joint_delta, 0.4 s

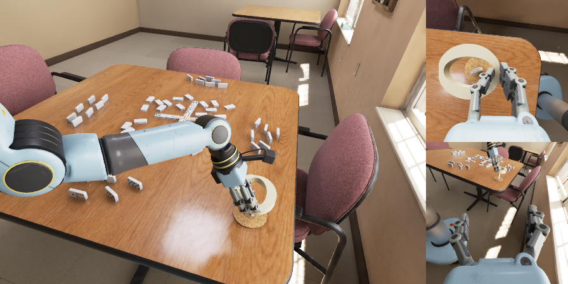R joints -13 45 77 -53 72 -121, 356 -350 948, 37 88 -28, 92 -32 20, 104. L joints 23 3 66 24 -67 133, 582 194 851, 38 -32 -87, -65 -76 0, 11. Torso joints 594. Camera 276 -134 1345, 40 71 -57, 89 -46 4

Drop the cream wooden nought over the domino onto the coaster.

L523501401528556466489
